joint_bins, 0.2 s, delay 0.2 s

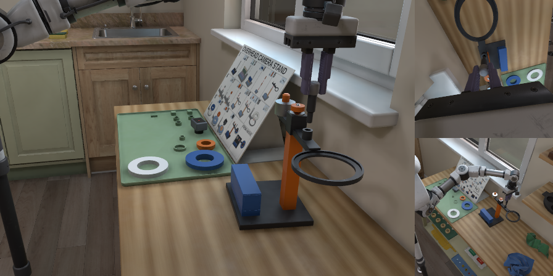R joints -22 108 93 65 73 95 -138, 855 -124 309, 0 0 -100, -100 -7 0, 19. Torso joints 682. Base. Camera 630 -788 492, 5 92 -39, 100 -5 1

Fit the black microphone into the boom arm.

127 127 129 130 129 126 127 0 128 128 128 128
